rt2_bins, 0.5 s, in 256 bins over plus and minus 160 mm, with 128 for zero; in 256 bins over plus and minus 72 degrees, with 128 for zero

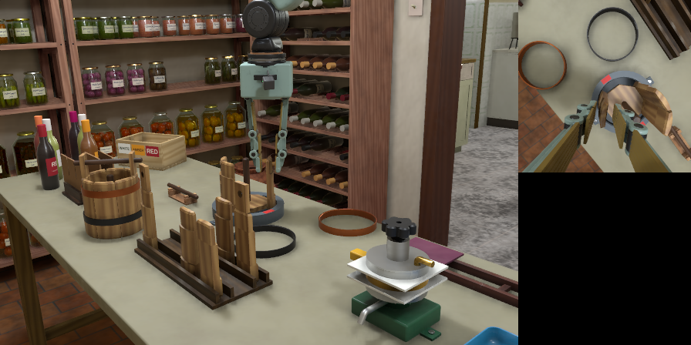R 877 176 919, 1 1 -100, 86 50 1, 34. Base. Camera 173 1146 1243, 58 -77 -28, -80 -59 -4

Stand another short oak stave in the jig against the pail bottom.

0 125 142 182 128 128 132 205 128 128 128
